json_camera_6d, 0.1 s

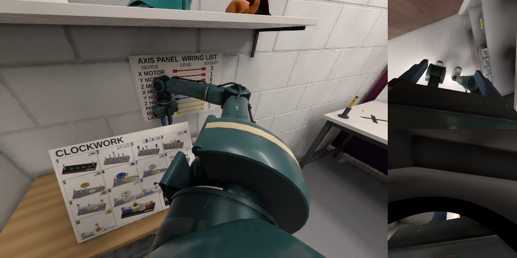R -131 -14 676, -1 83 56, 73 -38 56, 23. L -284 599 272, -8 77 63, 18 -61 77, 110. Base. Head -72 34. Camera 1312, 0 -82 -57
{"right": {"position": [-0.131, -0.014, 0.676], "rotation": [-0.680, -0.417, 0.603, 0.733, -0.380, 0.564], "gripper": 0.023}, "left": {"position": [-0.284, 0.599, 0.272], "rotation": [-0.981, -0.173, 0.086, 0.176, -0.613, 0.770], "gripper": 0.110}, "base": [0.000, 0.000, 0.000], "head": [-1.260, 0.601]}

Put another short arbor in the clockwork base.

{"right": {"position": [-0.081, -0.020, 0.699], "rotation": [-0.680, -0.415, 0.605, 0.734, -0.383, 0.561], "gripper": 0.023}, "left": {"position": [-0.284, 0.599, 0.272], "rotation": [-0.981, -0.174, 0.086, 0.176, -0.613, 0.770], "gripper": 0.110}, "base": [0.000, 0.000, 0.000], "head": [-1.258, 0.601]}
